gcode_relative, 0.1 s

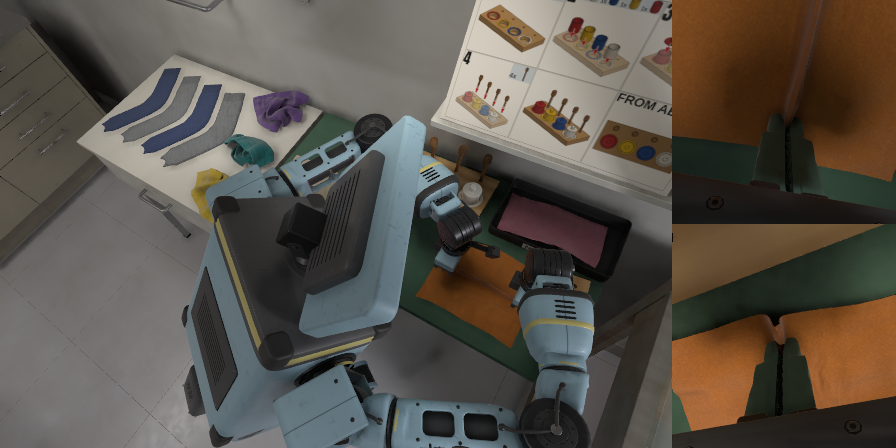R 561 -189 824, 0 -1 -100, -85 -53 1, 2. L 465 -28 825, 1 1 -100, -85 -52 -1, 2. Base. Camera 148 -361 1813, 9 51 -85, 90 -41 -15

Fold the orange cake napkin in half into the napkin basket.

T1 G91 G1 X0.4 Y0.5 Z9.9 A0.0 B0.1 C-0.2 S0.0
T2 G91 G1 X1.1 Y0.4 Z8.4 A0.4 B-0.5 C-0.2 S0.0
